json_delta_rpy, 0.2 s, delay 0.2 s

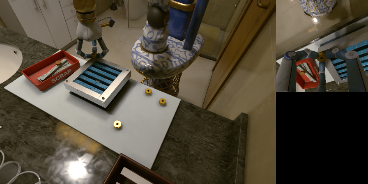R 433 -42 86, 1 -1 -100, 69 72 0, 21, tips 0 -19 132, 16 8 133, -16 10 133. Camera 722 414 481, -51 -39 -77, -65 76 4

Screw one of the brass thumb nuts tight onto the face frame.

{"arm": {"position": {"x": 0.4, "y": -0.1, "z": -0.1}, "rotation": {"roll": 0.2, "pitch": -0.2, "yaw": -24.1}, "grip": 0.04, "index": {"index_x": -0.9, "index_y": 0.3, "index_z": -0.1}}}
